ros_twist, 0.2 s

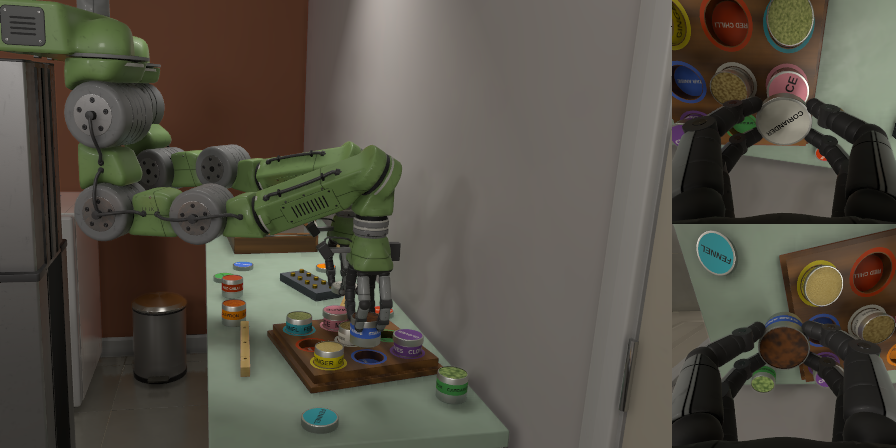R 515 -381 135, 0 0 -100, 0 100 0, 35, tips 18 -25 146, 18 26 146, -18 27 146, -18 -27 146. L 534 -150 121, 0 0 -100, -17 99 0, 42, tips 18 29 146, 18 -29 146, -18 -30 146, -18 31 146. Base. Camera 225 -1354 515, 22 95 -21, 97 -22 4

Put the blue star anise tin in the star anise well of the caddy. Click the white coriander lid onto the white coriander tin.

right_twist: {linear: {x: 0.000, y: 0.000, z: 0.000}, angular: {x: 0.00, y: 0.00, z: 0.00}}
right_gripper: {position: 0.020}
right_thumb: {thumb_x: 0.000, thumb_y: 0.000, thumb_z: 0.000}
right_index: {index_x: 0.000, index_y: 0.000, index_z: 0.000}
right_middle: {middle_x: 0.000, middle_y: 0.000, middle_z: 0.000}
right_ring: {ring_x: 0.000, ring_y: 0.000, ring_z: 0.000}
left_twist: {linear: {x: 0.000, y: 0.000, z: 0.000}, angular: {x: 0.00, y: 0.00, z: 0.00}}
left_gripper: {position: 0.027}
left_thumb: {thumb_x: 0.000, thumb_y: 0.000, thumb_z: 0.000}
left_index: {index_x: 0.000, index_y: 0.000, index_z: 0.000}
left_middle: {middle_x: 0.000, middle_y: 0.000, middle_z: 0.000}
left_ring: {ring_x: 0.000, ring_y: 0.000, ring_z: 0.000}
cmd_vel: {linear: {x: -0.005, y: -0.183}, angular: {z: 0.00}}
